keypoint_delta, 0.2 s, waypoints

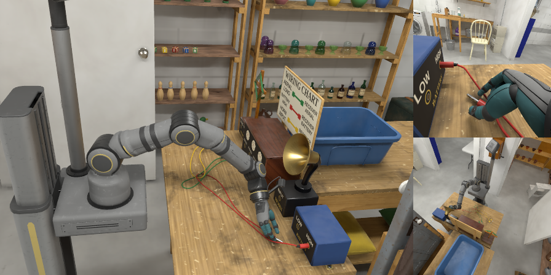R 271 827 876, 55 80 -25, -41 0 -91, 14, tips 12 21 105, 13 58 106, 5 36 62. Base. Camera 847, 3 48 88, 100 -6 0

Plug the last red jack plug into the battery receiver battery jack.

R492505510498501489487501484t500500500i499499500m500500500 B500500500
